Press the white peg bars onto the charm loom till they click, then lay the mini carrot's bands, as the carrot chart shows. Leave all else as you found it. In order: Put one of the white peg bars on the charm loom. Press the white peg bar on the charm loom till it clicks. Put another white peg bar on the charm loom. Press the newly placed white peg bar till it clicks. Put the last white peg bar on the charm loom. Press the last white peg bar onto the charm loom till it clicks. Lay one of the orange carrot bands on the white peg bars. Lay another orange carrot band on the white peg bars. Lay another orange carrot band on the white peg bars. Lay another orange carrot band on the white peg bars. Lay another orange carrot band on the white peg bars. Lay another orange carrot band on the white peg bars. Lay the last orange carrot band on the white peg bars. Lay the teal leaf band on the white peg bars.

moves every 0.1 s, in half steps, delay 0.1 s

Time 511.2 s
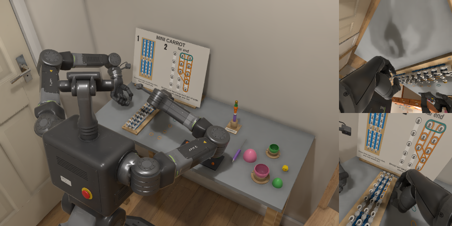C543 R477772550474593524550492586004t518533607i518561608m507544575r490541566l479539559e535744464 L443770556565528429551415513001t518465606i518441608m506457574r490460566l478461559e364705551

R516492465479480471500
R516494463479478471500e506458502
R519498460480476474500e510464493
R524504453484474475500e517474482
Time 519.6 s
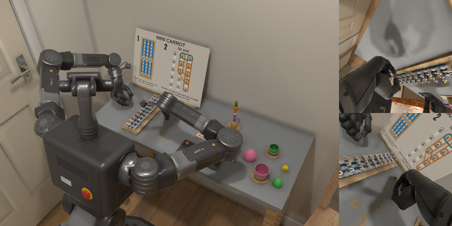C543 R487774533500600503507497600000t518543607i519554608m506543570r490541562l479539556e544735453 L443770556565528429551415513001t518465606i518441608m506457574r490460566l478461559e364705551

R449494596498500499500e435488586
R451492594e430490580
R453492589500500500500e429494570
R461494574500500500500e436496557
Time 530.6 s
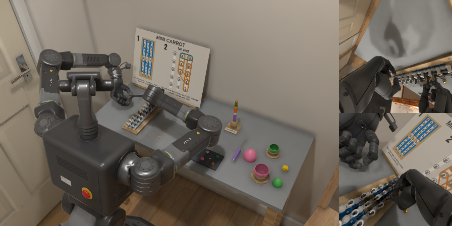C543 R471776558500599517502483599000t517542607i519554609m507544572r490541564l479539558e529738472 L443770556565528429551415513001t518465606i518441608m506457574r490460566l478461559e364705551

R502496492498496499500
R501496490498494499500m500500499
R501496490498494499500
R501496490498494499500
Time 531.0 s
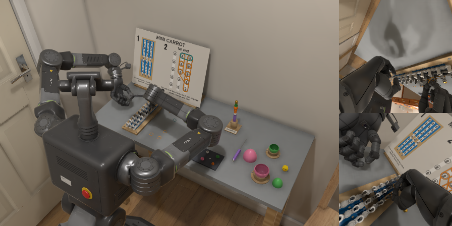C543 R471776557500599515498485599000t517542607i519554609m507544571r490541563l478540557e530737471 L443770556565528429551415513001t518465606i518441608m506457574r490460566l478461559e364705551

R500496492498496501500
hold
hold
hold
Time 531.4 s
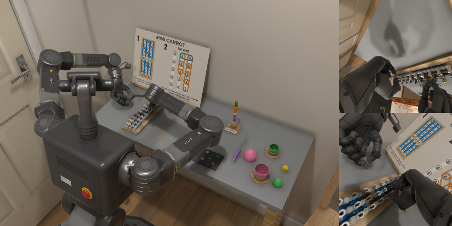C543 R471776556499599514496486599000t517543607i519555609m507544570r490541563l478540557e530737471 L443770556565528429551415513001t518465606i518441608m506457574r490460566l478461559e363705551

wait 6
R502496494500492500500t501504498i501494497m500500499r500500499l501500499
R500496494500482500500t501505497i501494496m500500497r500500497l501501498
R500496492498474499500
R500496492496468499500i501494496m500500497r500500497l500501498
R501496490496464499500m500500497r500501497l500500498e511488491
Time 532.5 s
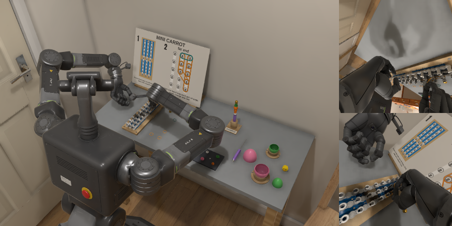C543 R471776555498599513486487598000t518544606i519554609m507544568r490541561l479540555e532737469 L443770556565528429551415513001t518465606i518441608m506457574r490460566l478461559e363705551

R501496490498462499500i501494497m500500497l500500498e511488491
R499496489500462500500m500500497r500501497l500501498
R498496491499460502500m500501498l500501498
R498496491501460502500m500501498r500501498
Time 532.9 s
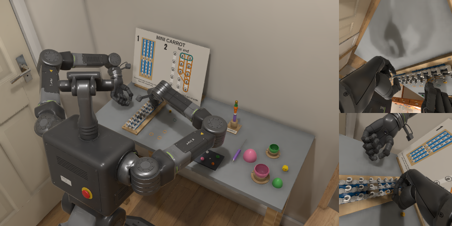C543 R471776554496599510462489592000t518544606i519554609m507544565r490542558l478541553e534735468 L443770556565528429551415513001t518465606i518441608m506457574r490460566l478461559e363705551

R498496491503462503500
R496498491503462503500r500501499
R496498491501460502500
R496496491501460502500
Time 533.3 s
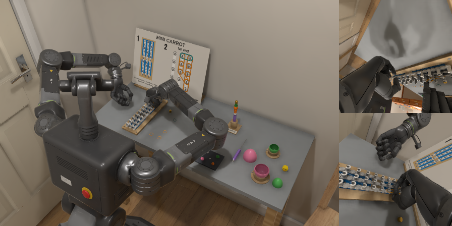C543 R470776554492599510440488579000t517544606i519554609m507545563r490542556l478541551e534737467 L443770556565528429551415513001t518465606i518441608m506457574r490460566l478461559e363705551

R497496489502464501500
R497498489502468501500
R496498491502476501500
R498498493501486502500
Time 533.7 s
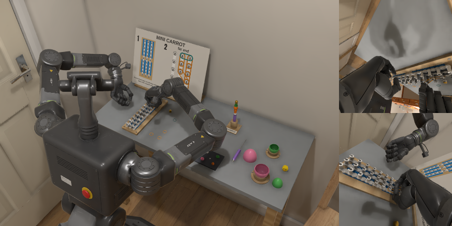C543 R470775553490599509423487562000t517544606i519554609m507545563r490543556l478541551e532740468 L443770556565528429551415513001t518465606i518441608m506457574r490460566l478461559e363705551

hold
hold
R498498493498498499500
hold
